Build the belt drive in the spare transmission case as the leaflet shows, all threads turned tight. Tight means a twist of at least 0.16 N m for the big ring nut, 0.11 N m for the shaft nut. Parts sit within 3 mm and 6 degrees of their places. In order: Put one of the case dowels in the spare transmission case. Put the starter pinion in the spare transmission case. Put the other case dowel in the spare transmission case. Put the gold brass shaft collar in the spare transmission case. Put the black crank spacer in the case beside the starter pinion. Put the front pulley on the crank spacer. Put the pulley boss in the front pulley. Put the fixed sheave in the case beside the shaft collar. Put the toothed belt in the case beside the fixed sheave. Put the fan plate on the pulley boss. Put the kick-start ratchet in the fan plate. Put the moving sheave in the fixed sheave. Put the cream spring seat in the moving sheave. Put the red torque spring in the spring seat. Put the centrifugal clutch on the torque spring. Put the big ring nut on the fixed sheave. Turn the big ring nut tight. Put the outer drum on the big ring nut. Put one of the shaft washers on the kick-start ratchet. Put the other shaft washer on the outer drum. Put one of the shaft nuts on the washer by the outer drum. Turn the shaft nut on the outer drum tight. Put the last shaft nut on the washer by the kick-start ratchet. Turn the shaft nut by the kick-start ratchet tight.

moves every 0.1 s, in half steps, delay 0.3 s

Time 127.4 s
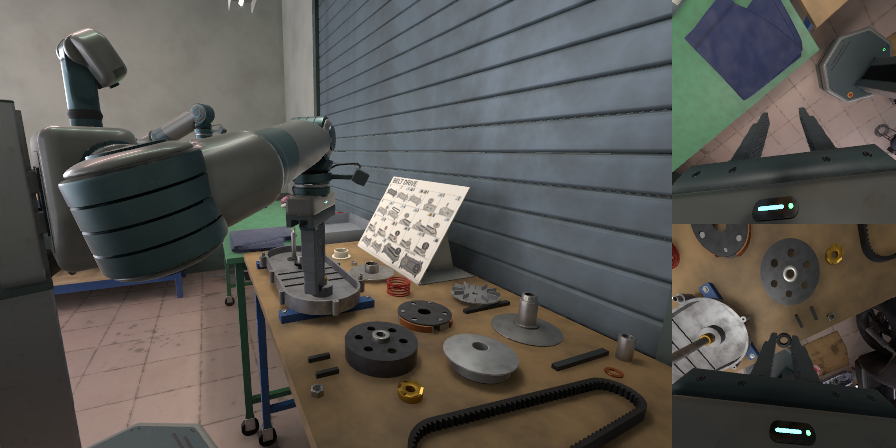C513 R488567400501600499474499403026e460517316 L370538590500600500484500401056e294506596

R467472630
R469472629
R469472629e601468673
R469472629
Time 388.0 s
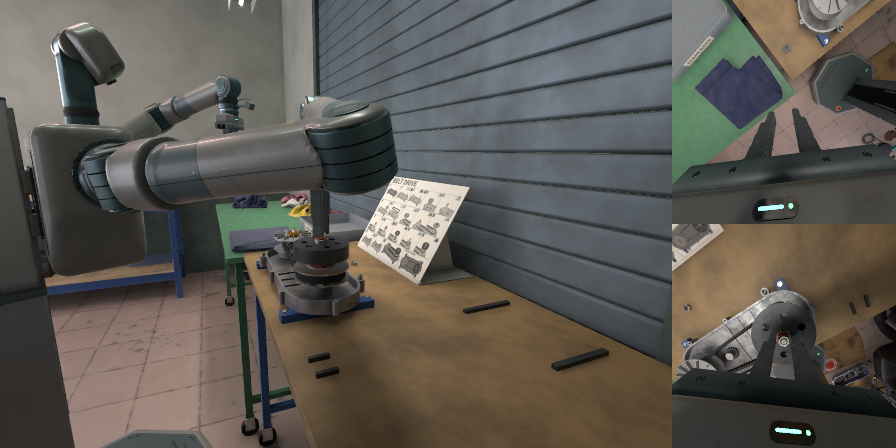C513 R489553442500600500470500405028e504505357 L405519561500600500484500401031e327473583

R501500497500366500500
R501502497500372500500
R501502497500408500500
hold
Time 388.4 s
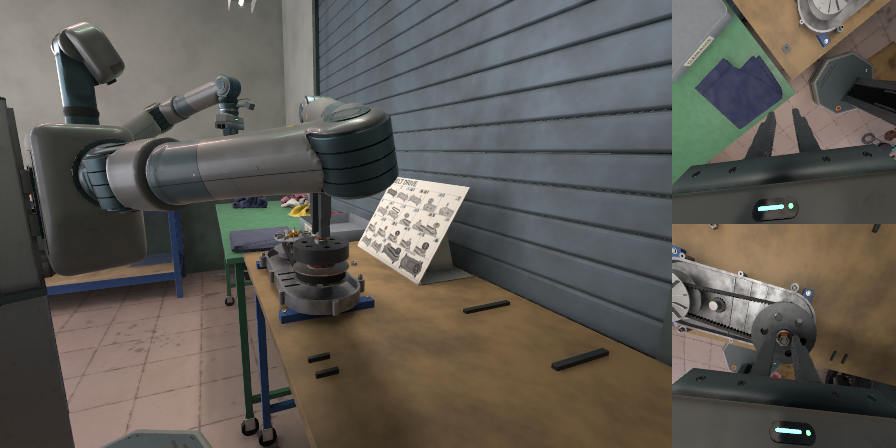C513 R489553442500600500556500417028e504506358 L405519561500600500484500401031e327473583

hold
R500500496500496500500
hold
R501500497500500500472
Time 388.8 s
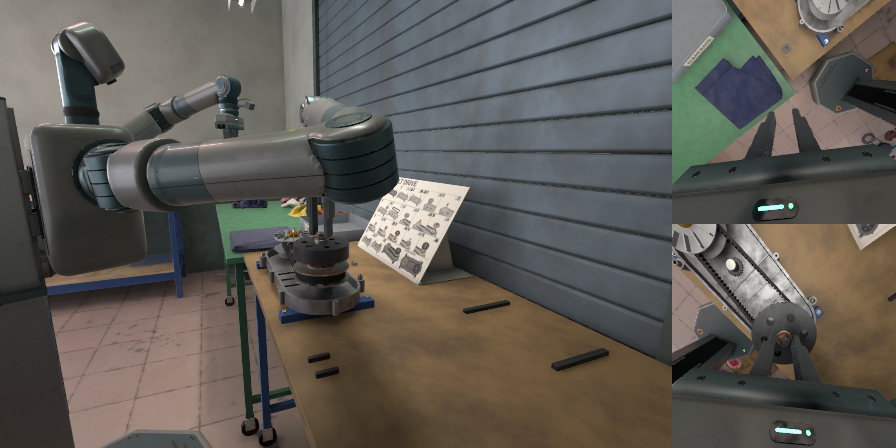C513 R489553442500600500589500454028e504507358 L405519561500600500484500401031e327473583

hold
hold
hold
hold
